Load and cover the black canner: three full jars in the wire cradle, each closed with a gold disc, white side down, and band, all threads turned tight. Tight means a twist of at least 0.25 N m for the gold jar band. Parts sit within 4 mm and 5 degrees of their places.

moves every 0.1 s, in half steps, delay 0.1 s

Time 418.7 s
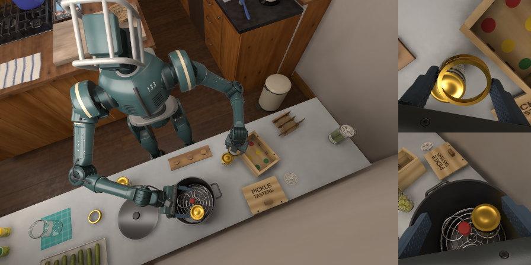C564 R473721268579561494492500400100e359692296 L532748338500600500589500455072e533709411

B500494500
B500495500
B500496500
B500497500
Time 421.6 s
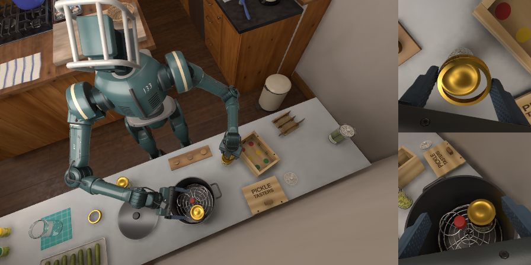C564 R470721267579561494492500400100e356692294 L524752332500600500589500455072e527712405

L493522492
L496522498
L498520499
L499522502
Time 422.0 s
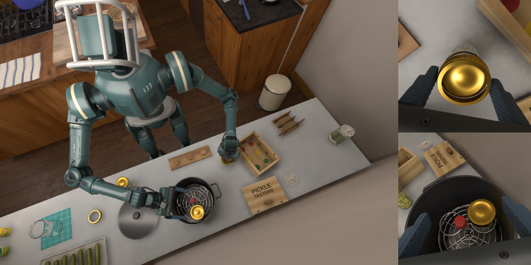C564 R470721267579561494492500400100e356692294 L523756331500600500589500455073e526714405

L502522501500508500500
L501510498500544500500
L501510498500584500500
L503510499502602501500
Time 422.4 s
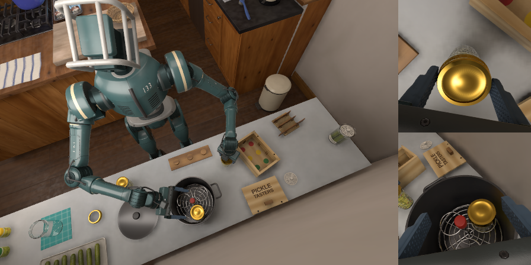C564 R470721268579561494492500400100e356692294 L523758331501600500570499429072e528711405

L501510498502606501500
L500510500500606500500
L500510500500608500500
L500510500500608500500
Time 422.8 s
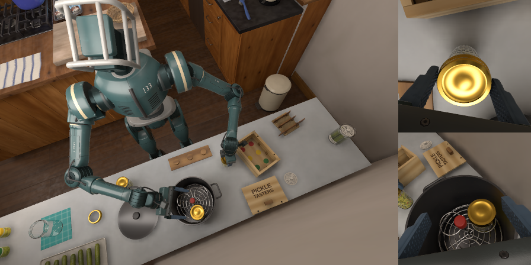C564 R470721267579561494492500400100e356692294 L523759330500600500498500400072e533705405

L500510500500606500500
L500510500500606500500
L500510500500606500500
L498510499500608500500
